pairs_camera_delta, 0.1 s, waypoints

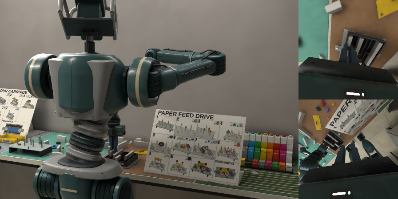R 17 10 1710, -2 99 15, 59 13 -80, 19. L -177 245 1881, -1 99 17, 94 6 -33, 8. Base. Camera 1408, 1 -99 -17

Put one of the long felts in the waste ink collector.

R: position x=+0 y=-1 z=+0 | L: position x=+0 y=+4 z=+1 rotation rx=-0.2 ry=+0.1 rz=+0.5 grip=+11 | base forward=+0 left=+0 turn_left=+0.0
